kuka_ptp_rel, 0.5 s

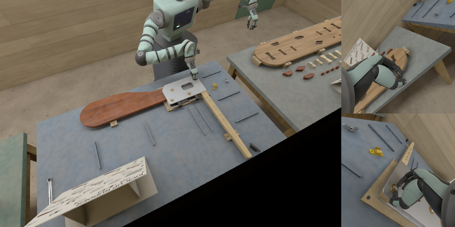R joints 59 66 -44 125 83 -116 120, 505 -238 46, -1 0 -100, 94 -33 -1, 9, tips 14 24 91, 14 54 92, 6 37 62. L joints 83 111 -68 124 106 -58 45, 467 356 149, 0 0 -100, -98 20 0, 12, tips 13 -27 104, 18 -52 105, 3 -52 105. Torso joints 192. Base. Camera 1019 -820 845, -42 31 -85, 62 78 -3

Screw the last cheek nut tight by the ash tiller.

R: PTP_REL {A1 -9.69, A2 4.27, A3 10.65, A4 -4.67, A5 0.99, A6 32.59, A7 -58.34}
L: PTP_REL {A1 -0.04, A2 -0.08, A3 -0.04, A4 -0.14, A5 0.01, A6 0.04, A7 -0.11}
L: GRIP(13.0)
